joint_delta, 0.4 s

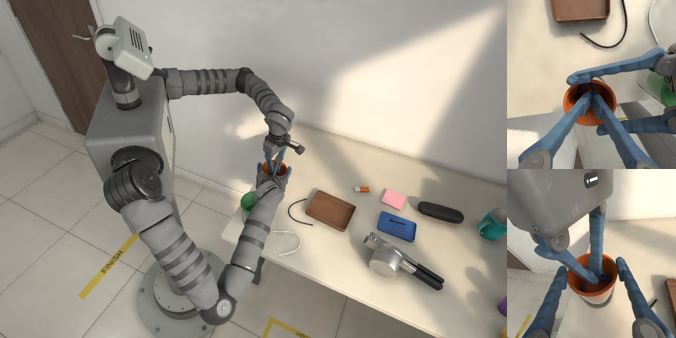R joints 32 40 -47 124 -126 54 -30, 462 18 110, 27 86 -44, 95 -31 -1, 98. L joints 80 21 -80 105 -140 122 -13, 464 20 103, 0 0 -100, -80 -60 0, 2. Camera 249 -767 944, 12 69 -72, 99 -15 2

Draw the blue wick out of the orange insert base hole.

R500500500500500500500490 L615489538476569586455498
